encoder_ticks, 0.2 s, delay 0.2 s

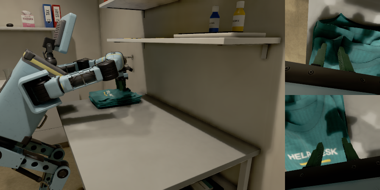R joints 142 21 -92 86 99 -91 67, 576 -74 904, 12 1 -99, -3 -100 -1, 46. L joints 134 7 -90 47 93 -94 37, 683 90 861, 5 0 -100, -5 -100 -1, 29. Torso joints 254. Base. Camera 31 -1339 1236, 48 83 -27, 86 -50 0
3667,2284,1000,3028,3172,1008,2811,46,3571,2131,1027,2587,3103,980,2474,29,254,0,0,2048

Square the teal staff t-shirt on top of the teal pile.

3676,2292,1003,3045,3169,1007,2821,46,3555,2138,1014,2604,3101,1003,2483,29,254,0,0,2048
